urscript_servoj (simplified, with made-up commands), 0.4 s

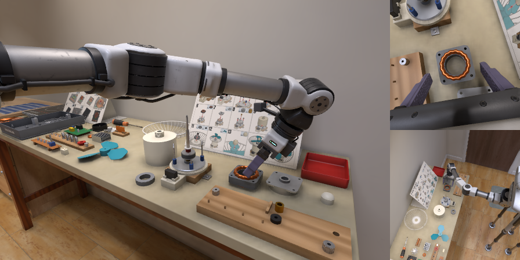R joints -3 89 102 58 102 104 -144, 835 -173 864, 1 50 -86, 100 -1 0, 94. Torso joints 658. Base. Camera 314 -320 1140, 79 52 -32, 54 -84 -3
servoj([-0.0513, 1.5456, 1.7802, 1.0140, 1.7888, 1.8106, -2.5139])
rq_move(37)
set_torso([0.658])
set_base([0.000, 0.000, 0.0000])

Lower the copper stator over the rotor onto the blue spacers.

servoj([-0.0648, 1.5361, 1.7868, 1.0285, 1.7965, 1.7975, -2.5179])
